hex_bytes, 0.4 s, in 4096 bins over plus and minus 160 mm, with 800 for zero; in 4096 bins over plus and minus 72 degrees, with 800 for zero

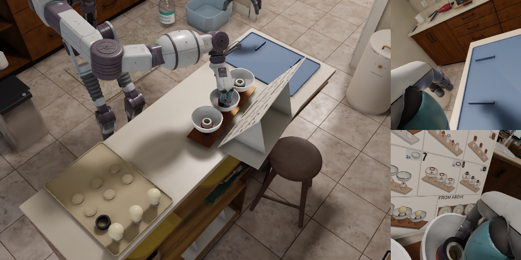R 123 1172 1123, 1 100 1, 16 1 -99, 30, tips 22 24 154, 22 94 155, 8 56 79. L 225 1073 1639, 0 100 0, -99 0 14, 119, tips 22 22 148, 30 -138 149, 6 -138 150. Camera 1267, 0 78 63, 100 0 0

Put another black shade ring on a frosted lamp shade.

8028027F980380680AB298017BE8018008238008007F28197FD8018008008007FF000800800800800800800800800800
